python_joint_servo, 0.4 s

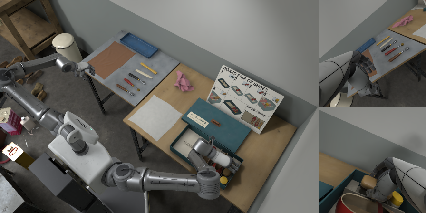R joints 81 80 -119 116 38 -99 164, 566 -592 62, 23 -47 -85, -7 -88 46, 35, tips 14 25 134, 25 76 135, 7 75 135, -11 75 131. L joints 36 123 -51 114 -71 32 -171, 470 492 195, 1 0 -100, -100 0 -1, 45, tips 14 -20 134, 25 -81 135, 6 -81 135, -11 -82 131. Torso joints 631. Base. Camera -52 -624 1493, 40 37 -84, 62 -78 -4
right.servo_j([1.417, 1.396, -2.078, 2.019, 0.659, -1.732, 2.866])
right.gripper.move(0.035)
right.move_thumb(0.014, 0.025, 0.134)
right.move_index(0.025, 0.076, 0.135)
right.move_middle(0.007, 0.075, 0.135)
right.move_ring(-0.011, 0.075, 0.131)
left.servo_j([0.628, 2.155, -0.897, 1.983, -1.240, 0.561, -2.983])
left.gripper.move(0.045)
left.move_thumb(0.014, -0.020, 0.134)
left.move_index(0.025, -0.081, 0.135)
left.move_middle(0.006, -0.081, 0.135)
left.move_ring(-0.011, -0.082, 0.131)
torso.move(0.631)
base.move(0.000, 0.000, 0.000)

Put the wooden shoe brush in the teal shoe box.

right.servo_j([1.393, 1.377, -2.078, 1.998, 0.651, -1.724, 2.881])
right.gripper.move(0.020)
right.move_thumb(0.015, 0.051, 0.126)
right.move_index(0.024, 0.063, 0.132)
right.move_middle(0.006, 0.069, 0.133)
right.move_ring(-0.012, 0.071, 0.131)
left.servo_j([0.625, 2.150, -0.890, 1.981, -1.247, 0.567, -2.977])
left.gripper.move(0.046)
left.move_thumb(0.014, -0.019, 0.134)
left.move_index(0.025, -0.082, 0.135)
